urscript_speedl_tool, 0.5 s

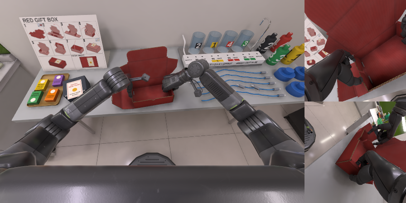R 91 558 418, -2 95 31, -98 4 -18, 13, tips 14 23 125, 17 55 124, 7 46 68, -10 41 59, -22 40 53. L -114 518 392, 4 100 0, 15 -1 -99, 40, tips 15 -10 124, 16 -85 125, 6 -44 74, -10 -40 66, -21 -39 60. Base. Head 0 58. Camera 1455, 0 85 53, 100 0 0

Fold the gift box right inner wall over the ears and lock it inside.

speedl(in_tool([0.000, -0.004, -0.004, -0.24, -0.01, 0.07]), a=5) # right
rq_move(217) # right
set_thumb([0.002, 0.009, -0.001]) # right
set_index([-0.001, 0.009, 0.001]) # right
set_middle([-0.002, -0.003, 0.015]) # right
set_ring([0.000, 0.000, 0.004]) # right
set_little([0.001, -0.004, 0.008]) # right
speedl(in_tool([0.001, 0.000, 0.000, 0.00, 0.00, 0.00]), a=5) # left
rq_move(149) # left
set_thumb([0.000, 0.000, 0.000]) # left
set_index([-0.001, 0.002, 0.000]) # left
set_middle([0.000, 0.000, 0.000]) # left
set_ring([0.000, 0.000, 0.000]) # left
set_little([0.000, 0.000, 0.000]) # left
set_base([0.000, 0.000, 0.000])
set_head([0.00, 0.00])
